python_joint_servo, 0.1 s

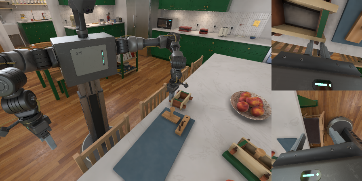R joints 116 54 -115 127 -72 3 -132, 453 -329 173, 15 6 -99, -90 -40 -16, 80. L joints 104 66 -122 109 -69 -1 148, 433 469 61, 1 0 -100, 28 -96 0, 23. Torso joints 831. Base. Camera 936 -208 667, -68 47 -56, 56 83 1
right.servo_j([2.022, 0.939, -2.004, 2.222, -1.256, 0.051, -2.304])
right.gripper.move(0.080)
left.servo_j([1.809, 1.145, -2.128, 1.904, -1.209, -0.022, 2.583])
left.gripper.move(0.023)
torso.move(0.831)
base.move(0.000, 0.000, 0.000)

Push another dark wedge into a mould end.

right.servo_j([2.023, 0.941, -2.004, 2.223, -1.256, 0.051, -2.305])
left.servo_j([1.871, 1.152, -2.099, 1.929, -1.283, 0.019, 2.603])
